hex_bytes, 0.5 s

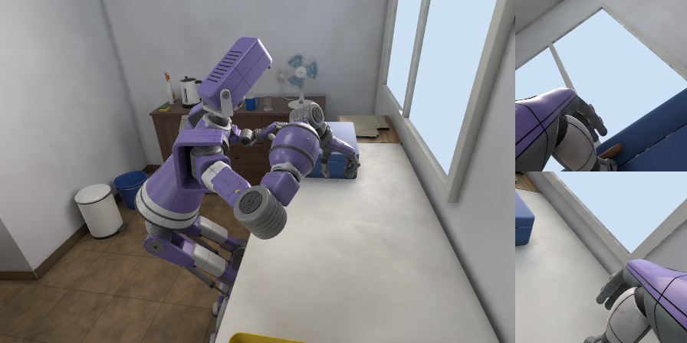R 208 467 788, 0 100 0, 98 0 22, 47, tips 15 16 124, 21 78 125, 4 78 125, -12 77 122. L 107 574 1336, 88 41 -23, -39 91 11, 33, tips 15 -23 125, 21 -71 125, 4 -71 125, -13 -71 122. Base. Camera 690, -4 49 87, 100 7 0

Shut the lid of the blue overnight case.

8008008008008008008238008008008008008008008008008008008007FF7DC7F2800800800A7D800800800800800800800800800800800800800800800
